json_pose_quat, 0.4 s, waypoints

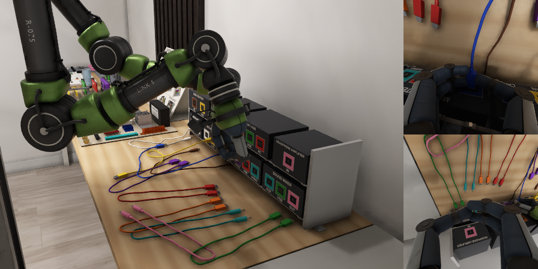R 415 -360 972, 20 24 -95, -5 97 24, 0, tips 0 -7 129, 12 3 130, -12 3 130. L 556 -77 832, 3 -20 -98, 5 98 -20, 7, tips 0 14 126, 12 -11 131, -12 -10 131. Base. Camera 47 -994 1305, 40 85 -36, 90 -43 0
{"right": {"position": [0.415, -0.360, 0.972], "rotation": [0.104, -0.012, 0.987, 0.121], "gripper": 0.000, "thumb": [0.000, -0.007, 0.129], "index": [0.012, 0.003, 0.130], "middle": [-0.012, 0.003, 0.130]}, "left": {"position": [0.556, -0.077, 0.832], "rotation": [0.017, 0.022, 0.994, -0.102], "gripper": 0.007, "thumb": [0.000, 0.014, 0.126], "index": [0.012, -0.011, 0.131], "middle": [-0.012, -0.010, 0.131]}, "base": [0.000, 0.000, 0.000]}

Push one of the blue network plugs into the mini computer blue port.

{"right": {"position": [0.415, -0.360, 0.971], "rotation": [0.103, -0.012, 0.987, 0.121], "thumb": [0.000, -0.006, 0.129], "middle": [-0.012, 0.003, 0.131]}, "left": {"position": [0.575, -0.076, 0.837], "rotation": [0.021, 0.021, 0.994, -0.102], "gripper": 0.000, "thumb": [0.000, -0.005, 0.111], "index": [0.012, 0.009, 0.118], "middle": [-0.012, 0.009, 0.118]}}
